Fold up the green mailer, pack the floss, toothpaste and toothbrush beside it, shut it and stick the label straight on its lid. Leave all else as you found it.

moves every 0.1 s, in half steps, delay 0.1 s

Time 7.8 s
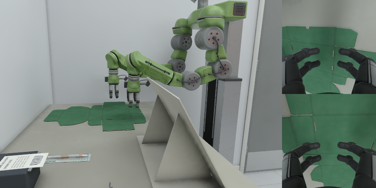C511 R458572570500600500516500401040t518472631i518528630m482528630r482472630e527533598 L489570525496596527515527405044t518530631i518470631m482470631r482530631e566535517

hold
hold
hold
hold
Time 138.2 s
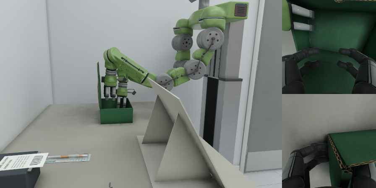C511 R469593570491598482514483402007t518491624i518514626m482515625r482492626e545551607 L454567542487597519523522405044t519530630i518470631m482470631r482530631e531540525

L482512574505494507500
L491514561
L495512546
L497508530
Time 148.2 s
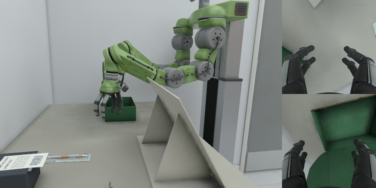C511 R463556570480598497496496400126t519427647i518574646m482574647r482426646e537531601 L464567472490599498445493417078t518547647i518453647m482454647r482547647e538530500

R502488502 L502488502
R502478502e498480500 L502476502e498476500
R502466500e500466500 L502466500e500462500
R502454500e500454500 L502454500e500452500
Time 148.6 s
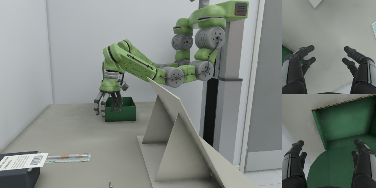C511 R463552570480598497496496400126t519426646i518574646m482574647r482426646e537527601 L464563472490599498445493417078t518547647i518453647m482454647r482547647e538525500

R504448503e500450500 L504448503e498450500
R502440502e498444500 L504438503e496444499
R502440502e496444499 L502438502e496444499
R502442502e496448499 L502442500e496446497
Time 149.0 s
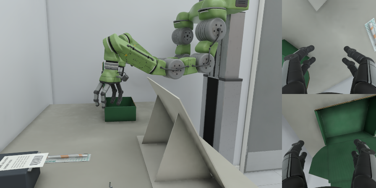C511 R463543570480598497496496400126t519426646i518574646m482574647r482426646e537519601 L464554472490599498445493417078t518547647i518453647m482454647r482547647e539517500

R502448500e498452500 L502448500e496450499
R502452500e498454500 L502452500e498452500
R502454502e500454500 L502454502e498452500
R502450502e498452500 L502450502e498452500
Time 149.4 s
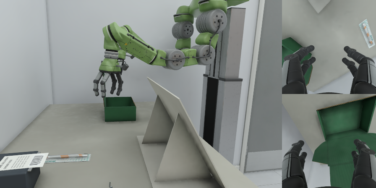C511 R463531570480598497496496400126t519426646i518574646m482574647r482426646e537506601 L464542472490599498445493417078t518547647i518453647m482454647r482547647e538504500

R502450502e498454500 L504450503e496452499
R502452500e498456500 L502450502e498454500
R502456502e500458500 L502454502e498456500
R502456502e500458500 L502456502e498456500
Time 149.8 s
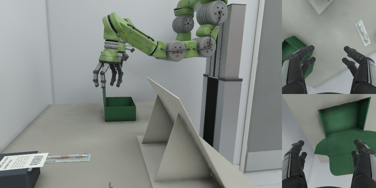C511 R463521570480598497496496400126t519426646i518574646m482574647r482426646e537496601 L464532472490599498445493417078t518547647i518453647m482454647r482547647e538495500

R504456503e500458500 L502456500e498456500
R504456503e500458500 L504456501e498456500
R502454502e498456500 L504454503e498456500
R502454502e498456500 L502454502e496456499
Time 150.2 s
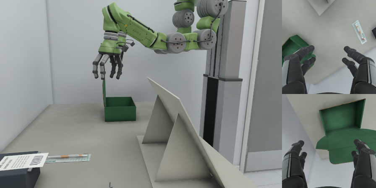C511 R463513570480598497496496400126t519426646i518574646m482574647r482426646e537490601 L464524472490599498445493417078t518547647i518453647m482454647r482547647e538488500

R502460500e498460500 L502458502e496458499
R502470500e500468500 L502468502e498464500
R502480502e502478502 L502480502e500476500
hold
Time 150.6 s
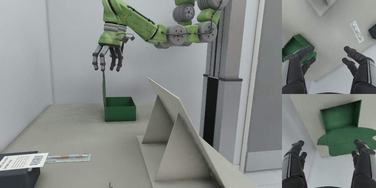C511 R463505570480598497496496400126t519426646i518574646m482574647r482426646e538480601 L464516472490599498445493417078t518547647i518453647m482454647r482547647e539479500

hold
hold
hold
hold
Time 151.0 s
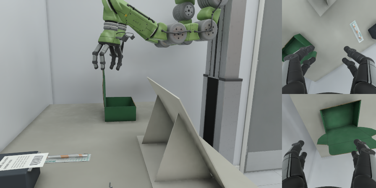C511 R463504570480598497496496400126t519426646i518574646m482574647r482426646e538480601 L464516472490599498445493417078t518547647i518453647m482454647r482547647e539478500

B501502501
B503507501
B506514502
B509522503
L501502492 B513529505
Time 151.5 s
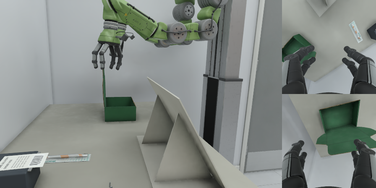C511 R463504568479598497496496400126t519426646i518574646m482574647r482426646e537480598 L464515470490599498445492417078t518547647i518453647m482454647r482547647e538478497

B515535506
B518540507
B520546508
B522551508
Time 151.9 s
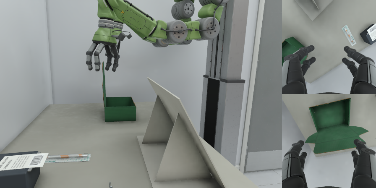C511 R458505551480598497498496400126t519426646i518574646m482574647r482426646e532480582 L462516452490599498446493416078t518547647i518453647m482454647r482547647e535478482

R504498499 B523555509
B525559510
B527562511
B528564511
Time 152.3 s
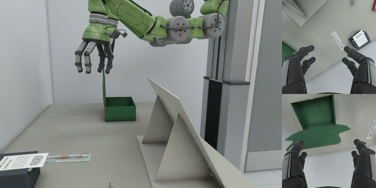C511 R453504524480598496500496400126t519426646i518574646m482574647r482426646e526480557 L459515425490599498449493414078t518547647i518453647m482454647r482547647e532478457

B528566511
B528567511
B529566511
B529565511
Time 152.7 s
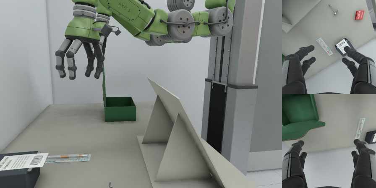C511 R447505486480598496504496400126t519426646i518574646m482574647r482426646e518480518 L456516388490599497452493413078t518547647i518453647m482454647r482547647e528478418

B528564511
B526563510
B525560510
B524556509
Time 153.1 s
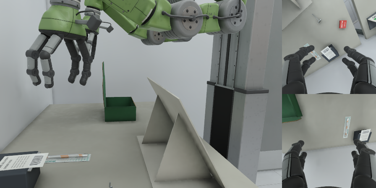C511 R443504453480598495507496400126t519426646i518574646m482574647r482426646e513480489 L455516355490599497454493411078t518547647i518453647m482454647r482547647e526478389

B523551509
B520546508
B518541507
B515535505
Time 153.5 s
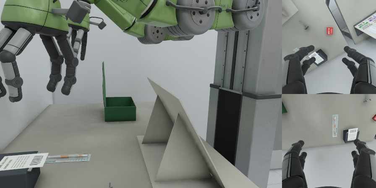C511 R440504427480598495509497401126t519426646i518574646m482574647r482426646e510480466 L455516330490599497457493410078t518547647i518453647m482454647r482547647e524478366

B512529504
B509522504
B507515503
B504508502
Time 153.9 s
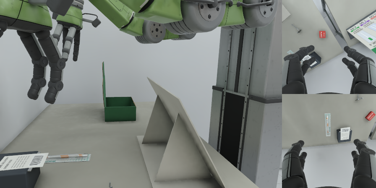C511 R439504413480598494511496401126t519426646i518574646m482574647r482426646e508480455 L455516316490599497458493410078t518547647i518453647m482454647r482547647e524478355

hold
hold
hold
hold
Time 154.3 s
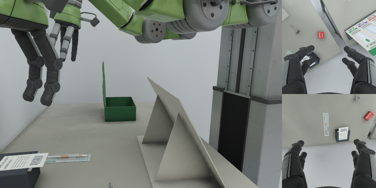C511 R439504412480598494511496401126t519426646i518574646m482574647r482426646e508480454 L455515315490599497458493410078t518547647i518453647m482454647r482547647e524478354

hold
hold
hold
hold
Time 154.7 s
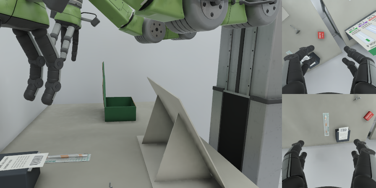C511 R439504412480598494511496401126t519426646i518574646m482574647r482426646e508480454 L455515315490599497458493410078t518547647i518453647m482454647r482547647e524478354

hold
hold
R494546505502500494500t500507500i500493500m500495499r500507500 L506536514501500498500
R488592505504500489500t500512500i500488500m500489499r500512500 L507574523502502494500
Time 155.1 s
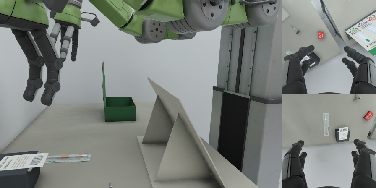C511 R439504412480598494511496401126t519426646i518574646m482574647r482426646e508480454 L455515315490599497458493410078t518547647i518453647m482454647r482547647e524478354

R484620503505500485500t500512500i500487500m500489499r500512500 L510598528502502492500
R482616503502500486500t500509500i500488500m500489500r500512500 L506594527502502494500
R484616505502500486500t500506500i500488500m500488500r500512500 L509596530502500494500
R486614506504500489500t500505500i500488500m500487500r500512500 L509592530502500494500
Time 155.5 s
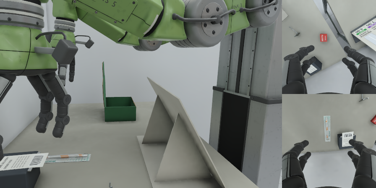C511 R435529413491600497511498401101t519441647i518558647m482559646r482442647e504490453 L456535320495600499457497410078t518547647i518453647m482453647r482547647e526489358

R488612505503500490500t500505500i500488500m500488500r500512500 L511590526502502494500
R491606503500502492500t500506500i500488500m500488500r500512500 L510586522501502496500
R494598505500502494500t500508500i500488500m500488500r500512500 L507582517501500498500
R497592503501500498500t500509500i500488500m500488500r500512500 L503576511501500498500
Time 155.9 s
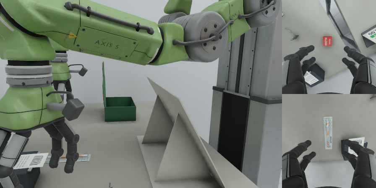C511 R433551413499600500510500400080t519448647i518543646m482544646r482456647e500495452 L458554325499600500456499410078t518547647i518453647m482453647r482547647e528495360

R499588502t500510500i500495500m500490500r500505500 L503572505
R502582501t500509500i500495500m500495500r500505500 L503568503
R502562501t500509500i500496500m500496500r500504500 L504552501
R502538501t500503500i500499500m500499500r500501500 L502530501
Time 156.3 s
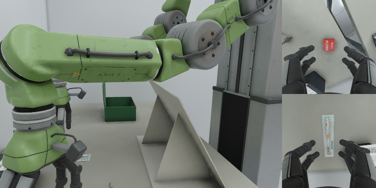C511 R432568413500600500510500401061t519458647i518536647m482534647r482464647e499497452 L458568326501600500456500410078t518547647i518453647m482453647r482547647e527497360

R502516501t500507499i500488498m500487498r500512498 L502512501
Rt500502500i500499500m500499500r500502500
R503500503t500505500
Ri500504501r500496501
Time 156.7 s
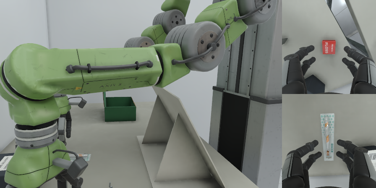C511 R432573413500600500510500401047t519465646i518528646m482527646r482472646e499498452 L458572326500600500456500410078t518547647i518453647m482453647r482547647e527497360

hold
hold
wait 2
R501496503
hold
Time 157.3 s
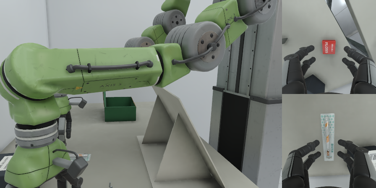C511 R432573413500600500510500401048t519468647i518532647m482532647r482468647e499498452 L458572326500600500456500410078t518547647i518453647m482453647r482547647e527497360

hold
hold
R503520505t500505500i500495500m500495500r500505500 L503522503500498500500t500495500i500505500m500505500r500495500
R502542507501500498500 L503546505500496500500
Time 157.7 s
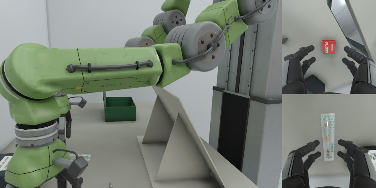C511 R432573414499600500510500401048t519468647i518532647m482532647r482468647e499498452 L458572326500600500456500410078t518547647i518453647m482454647r482547647e527497360

R502554507t500505500i500495500m500495500r500505500 L503556505t500495500i500505500r500495500
R499548502t500505500i500495500m500495500r500505500 L499552502t500496500i500505500m500505500r500495500
R502540501t500505500i500495500m500495500r500505500 L502542501t500495500i500505500m500505500r500495500
R502530501t500505500i500495500m500495500r500505500 L504530501t500495500i500505500m500505500r500495500
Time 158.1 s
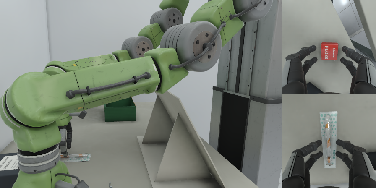C511 R432584414501600500510500400034t519475647i518525647m482525646r482475647e497498451 L458584326501600500457500410065t518541647i518459647m482459647r482541647e524497359

R504520501t500505500i500495500m500495500r500505500 L504516501t500495500i500505500m500505500r500495500
R503510503t500505500i500495500m500495500r500505500 Lt500495500i500505500m500505500r500495500
R503504503t500505500i500495500m500495500r500505500 L502500501t500495500i500505500m500505500r500495500
R501500503t500505500i500495500m500495500r500505500 Lt500495500i500505500m500505500r500495500
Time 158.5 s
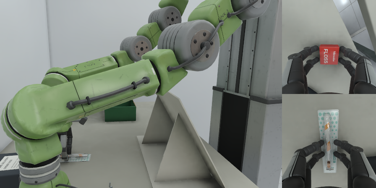C511 R432588414501600500510500401022t519481647i518520647m482520646r482480647e495497450 L458587326500600500457500410053t518534647i518465647m482465647r482535647e523497358

Rt500505500i500495500m500495500r500505500 L501498503t500495500i500505500m500505500r500495500
Rt500505500i500495500m500495500r500505500 Lt500495500i500505500m500505500r500495500
Rt500499500i500495500m500495500r500505500 Lt500498499i500503499m500503499r500498499
R502500501t500498500i500495500m500495500r500505500 Lt500495498i500508498m500508498r500493498
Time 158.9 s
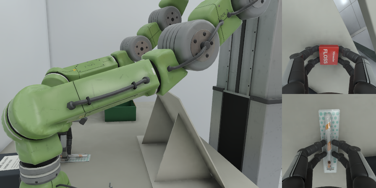C511 R432588414500600500510500401012t519486647i518514647m482513647r482487647e495497450 L458587326500600500457500410047t518531647i518468647m482468647r482532647e523497358

Ri500500499m500495500r500505500 Lt500491498i500514497m500514497r500487497
Ri500501500m500495500r500501500 Lt500490498i500514497m500514497r500486497
Rt500503499i500496499m500497499r500504499
Rt500507498i500490497m500492496r500509496
Rt500509497i500486495m500488494r500514494
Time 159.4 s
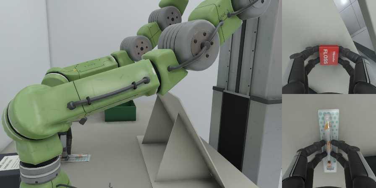C511 R432588414500600500510500401011t519485646i518512647m482511647r482488647e495497450 L458587326500600500457500410045t518530646i518469646m482470646r482531646e523497358

Rt500509497i500486495m500487494r500515494
R503498503i500486494r500514494
R503484503 L501490503
R501466503 L503484503
R501434503 L504478501
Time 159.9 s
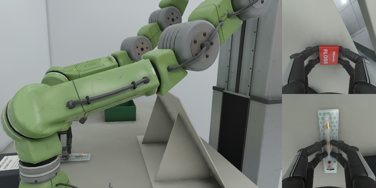C511 R432586414500600500510500401008t519486646i518511646m482510646r482489646e496497450 L458587326500600500457500410045t518530646i518469646m482470646r482531646e523497359

R504410501 L504474501
R504394499500494500500 L502464501
R506394495501484503500 L502454501
R509400490503466503500e509476497 L504446499500506500500e502500501
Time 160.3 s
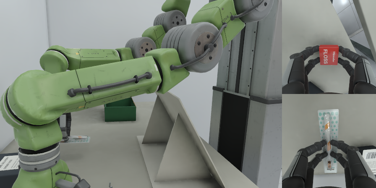C511 R433565414499600500515500401008t519486646i518511646m482510646r482489646e501498453 L458579326500600500457500410045t518530646i518469646m482470646r482531646e526498360

R515412486505452506500 L507444498500510500500
R518420483506444506500 L510442495501518498500
R518428483506442508500 L513440492503524499500
R517430485506444508500 L513436492503528497500
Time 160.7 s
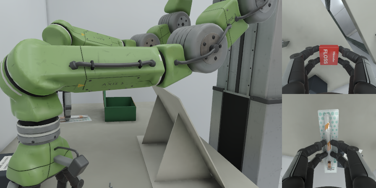C511 R435550411494600502545504411008t519486646i518511646m482510646r482489646e503495452 L459569325500600500449500414045t518530646i518469646m482470646r482531646e528498360

R517432485506444508500 L513436492501530496500
R517430485506442506500 L514436490501530498500
R518430483506442506500 L516438490503530499500
R518432483506444508500 L514436490503530497500
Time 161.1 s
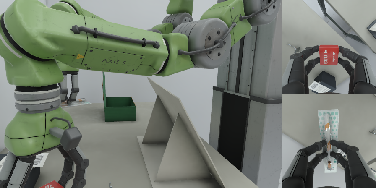C511 R439534407487599502579512440008t519486646i518511646m482510646r482489646e507490451 L462555323501600501430502428045t518530646i518469646m482470646r482531646e530495359

R517434485506444508500 L513436492501530496500
R517432485506442508500 L514436490501530496500
R517430485506442508500 L516438490501530496500
R517432485506444508500 L514436490501530496500
